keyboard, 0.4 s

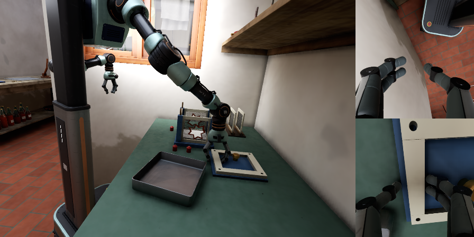R 211 411 775, 7 100 -1, 99 -7 -8, 45, tips 0 -34 146, 12 28 147, -12 28 147. L -485 233 1370, 0 100 3, -55 2 -84, 32, tips 0 25 145, 12 -24 147, -12 -24 147. Base. Camera 437, 2 28 96, 100 -7 0

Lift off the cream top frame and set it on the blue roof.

R> d1 r1 x3 thumb 0 6 -1
